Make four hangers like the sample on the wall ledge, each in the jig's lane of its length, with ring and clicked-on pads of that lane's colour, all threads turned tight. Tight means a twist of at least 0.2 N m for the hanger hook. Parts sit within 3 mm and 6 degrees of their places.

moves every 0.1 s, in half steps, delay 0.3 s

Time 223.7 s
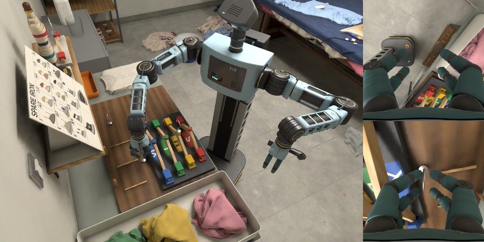C548 R458747420500600500403500475010t519492631i519518631m481519631r481487630e463684496 L602714388500600500441500419054t518535631i519465631m481466631r481535631e668672424

R501418506500510500500t500501499i500496499m500496499r500502499
R506394509500522500500t500501500i500496500m500496500r500503500
R511386512500546500500i500496501m500496501r500503501
R517396518500570500500t500500501i500497501m500497501
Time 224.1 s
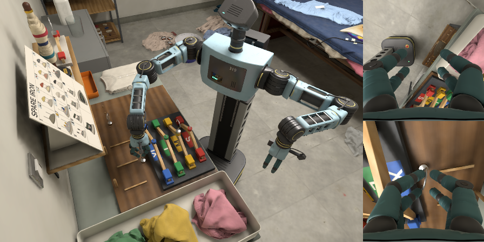C548 R458744420500600500403500475006t519496631i519518631m481519631r481490630e463682496 L602714388500600500441500419054t518535631i519465631m481466631r481535631e668672424

R522422521500588500500i500496501m500496501r500503501
R524448522500596500500i500495500m500495500r500504500
R526468523501598498500i500494500m500494500
R526474523501598498500i500494500m500494500
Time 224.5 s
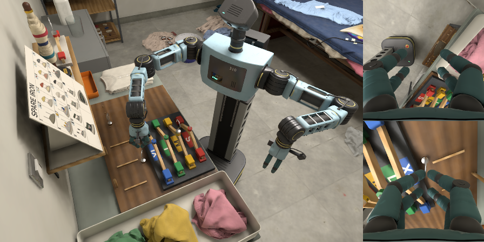C548 R460725421500600500400500499001t519496631i519513631m481514631r481492631e461675498 L602714388500600500441500419054t518535631i519465631m481466631r481535631e668672424

R526476523501600498500i500494500m500494500
R524478522500600500500t500502499i500496498m500497499r500503499
R524478522500600500500i500496498
R523478524500600500500m500498498
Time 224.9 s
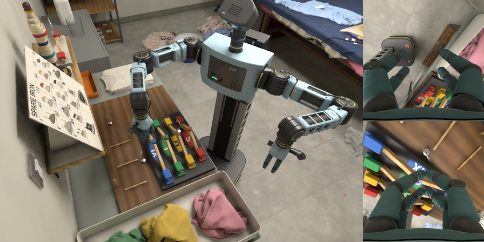C548 R464718425500600500416500554000t519495632i519509632m481509632r481495631e459672501 L602714388500600500441500419054t518535631i519465631m481466631r481535631e668672424

R524478522501598498500i500496498m500497498r500504498
R524482522501592498500m500496498
R518498516501570498500t500503499i500495498
R511516512500546500500r500504499
